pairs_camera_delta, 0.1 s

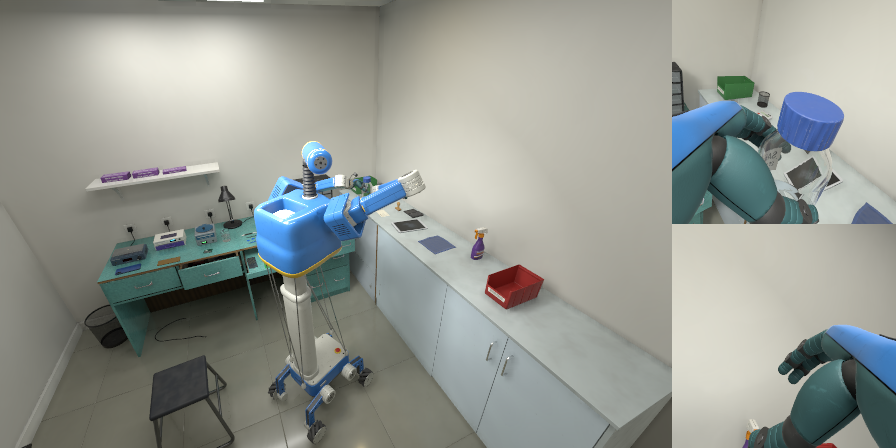R 435 -175 1678, 66 30 69, 73 -48 -49, 65, tips 15 7 124, 21 87 126, 4 86 126. L 198 -221 1863, 84 46 27, 2 48 -88, 61, tips 15 -9 124, 21 -84 126, 4 -85 125. Base. Camera 2043, -4 -88 -47

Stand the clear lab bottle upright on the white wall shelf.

R: position x=+3 y=+1 z=-1 rotation rx=+0.2 ry=-0.1 rz=+0.2 grip=-1 thumb thumb_x=+0 thumb_y=+0 thumb_z=+0 index index_x=+0 index_y=+0 index_z=+0 middle middle_x=+0 middle_y=+1 middle_z=+0 | L: position x=+3 y=+0 z=-2 rotation rx=+0.1 ry=-0.1 rz=+0.2 grip=-16 thumb thumb_x=+4 thumb_y=-45 thumb_z=-12 index index_x=-1 index_y=+30 index_z=-6 middle middle_x=+1 middle_y=+16 middle_z=-3 | base forward=-1 left=+7 turn_left=+0.2
